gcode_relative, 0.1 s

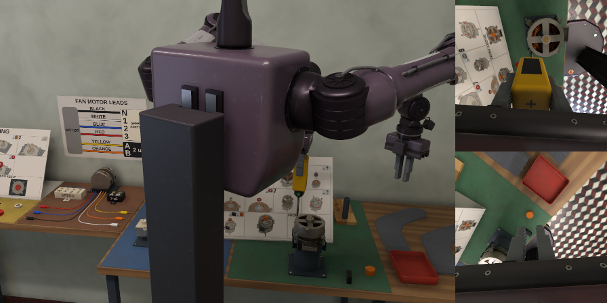R 566 -245 1118, 0 0 -100, -30 -95 0, 15. L 434 16 1119, -1 0 -100, -94 -33 1, 43. Base. Camera -642 -502 1606, 75 56 -35, 60 -80 0

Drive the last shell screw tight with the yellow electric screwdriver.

T2 G91 G1 X-0.2 Y-0.4 Z-0.4 A0.0 B0.0 C0.0 S31.9
